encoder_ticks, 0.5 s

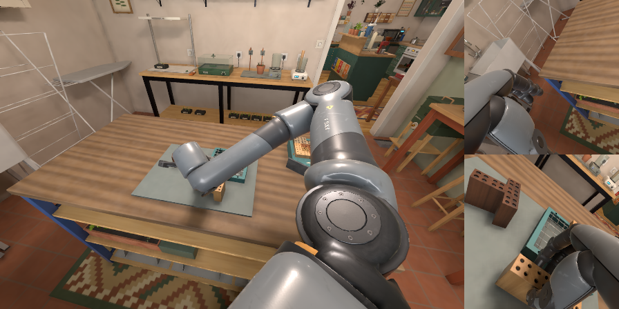R joints 78 83 -96 137 50 -89 134, 489 -245 72, 1 0 -100, 58 -82 0, 29, tips 17 24 123, 26 69 124, 6 70 125, -13 40 66. L joints 44 70 -9 125 68 -101 48, 535 283 307, 0 0 -100, -100 0 0, 96, tips 17 13 122, 29 -106 123, 6 -107 125, -18 -107 121. Torso joints 634. Base. Head -42 40. Camera 113 -36 541, 56 -52 -64, -67 -74 1
2939,2988,957,3612,2622,1033,3569,29,17,24,123,26,69,124,6,70,125,-13,40,66,2547,2844,1940,3474,2820,897,2589,96,17,13,122,29,-106,123,6,-107,125,-18,-107,121,634,0,0,2048,1568,2508

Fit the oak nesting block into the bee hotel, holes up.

2939,2988,957,3612,2622,1033,3568,8,21,62,109,23,49,118,6,50,117,-13,40,62,2548,2844,1940,3474,2820,897,2590,96,17,13,122,29,-106,123,6,-107,125,-18,-107,121,634,0,0,2048,1569,2508
